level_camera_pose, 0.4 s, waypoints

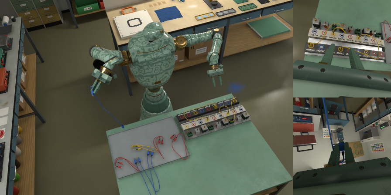R -406 1029 932, -54 53 -65, 77 1 -63, 14. L 416 1398 1252, 14 71 -69, -98 -1 -21, 40. Base. Camera 1640, -7 77 64, 100 9 0
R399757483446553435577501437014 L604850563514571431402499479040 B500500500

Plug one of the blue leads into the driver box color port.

R398757483446553435577501437000 B514517544
